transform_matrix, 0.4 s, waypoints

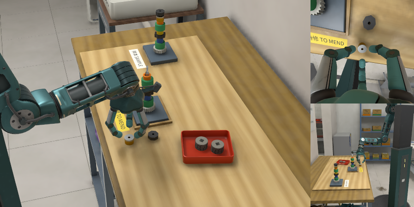R 138 383 61, 0 0 -100, 63 -77 0, 39, tips 0 -28 153, 25 14 152, -24 14 153. Base. Camera 878 -333 962, -52 59 -62, 75 67 0
matrix: 0.774 0.634 -0.002 0.138 0.634 -0.773 0.003 0.383 0.000 -0.003 -1.000 0.061; gripper: 0.039; thumb: 0.000 -0.028 0.153; index: 0.025 0.014 0.152; middle: -0.024 0.014 0.153
base: 0.000 0.000 0.000

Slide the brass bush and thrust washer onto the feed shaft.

matrix: 0.773 0.634 -0.002 0.138 0.634 -0.773 0.002 0.383 0.000 -0.003 -1.000 0.052; gripper: 0.036; thumb: 0.000 -0.027 0.153; index: 0.023 0.013 0.152; middle: -0.023 0.013 0.153
